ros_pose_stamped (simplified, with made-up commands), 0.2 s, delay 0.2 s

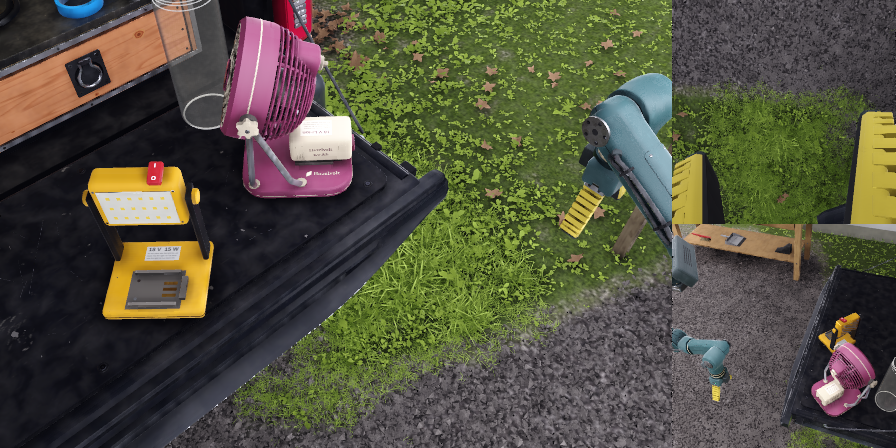R 347 -110 125, 0 0 -100, 0 100 0, 92. Base. Camera 131 629 929, 47 -41 -78, -67 -75 -1
pose: {position: {x: 0.3472, y: -0.1099, z: 0.1246}, orientation: {x: 0.000, y: 1.000, z: 0.000, w: 0.000}}
gripper: {position: 0.0919}
base: {forward: 0.0000, left: 0.0000, turn_left: 0.000}

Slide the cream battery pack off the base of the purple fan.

pose: {position: {x: 0.3483, y: -0.1099, z: 0.1250}, orientation: {x: 0.000, y: 1.000, z: 0.000, w: 0.000}}
base: {forward: 0.1131, left: -0.0001, turn_left: -0.001}
